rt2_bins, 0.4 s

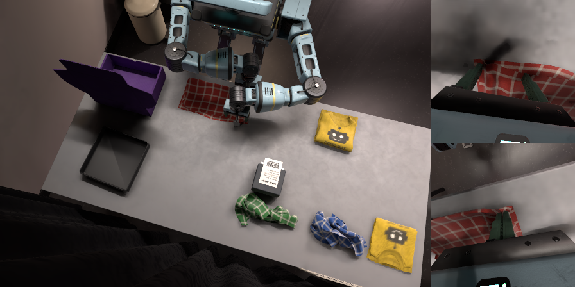R 380 128 840, 12 1 -99, -1 100 1, 3. L 502 114 814, 0 0 -100, 0 -100 0, 86. Base. Camera 1040 232 2142, -28 -12 -95, -29 96 -4

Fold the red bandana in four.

0 128 128 128 128 128 128 243 128 128 131 128 128 128 55 128 128 128
